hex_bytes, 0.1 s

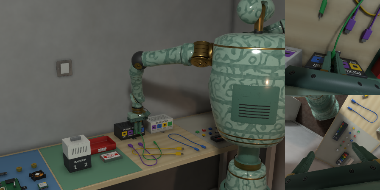R 532 446 1805, 0 100 0, -96 0 27, 110. L -36 766 1852, -1 100 1, -88 0 -48, 10. Base. Camera 812, 0 28 96, 100 1 0

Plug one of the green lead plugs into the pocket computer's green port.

8008008008008008000007E37FF800800800800FFF7FE7FF803
